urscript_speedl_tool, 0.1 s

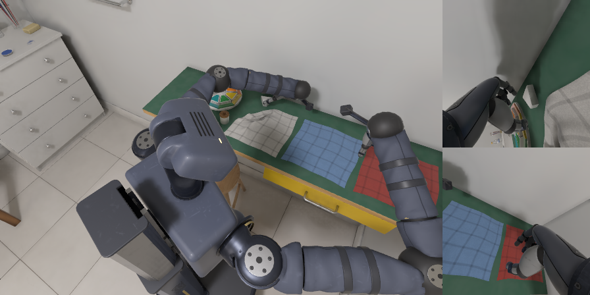R 434 646 466, 0 100 -1, 74 0 67, 25, tips 15 19 125, 15 75 126, 7 44 74, -10 40 66, -21 39 60. L 176 757 853, -68 71 21, -29 1 -96, 40, tips 15 -10 124, 15 -84 126, 6 -44 74, -10 -40 66, -21 -40 60. Base. Camera 1643, -4 80 60, 100 5 0

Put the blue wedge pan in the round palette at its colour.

speedl(in_tool([0.000, 0.000, 0.000, 0.00, 0.00, 0.00]), a=5) # right
rq_move(187) # right
set_thumb([0.000, 0.000, 0.000]) # right
set_index([0.000, 0.000, 0.000]) # right
set_middle([0.000, 0.000, 0.000]) # right
set_ring([0.000, 0.000, 0.000]) # right
set_little([0.000, 0.000, 0.000]) # right
speedl(in_tool([0.023, -0.030, 0.019, 0.02, -0.43, 0.00]), a=5) # left
rq_move(150) # left
set_thumb([0.000, 0.000, 0.000]) # left
set_index([0.000, 0.000, 0.000]) # left
set_middle([0.000, 0.000, 0.000]) # left
set_ring([0.000, 0.000, 0.000]) # left
set_little([0.000, 0.000, 0.000]) # left
set_base([0.000, 0.000, 0.00])
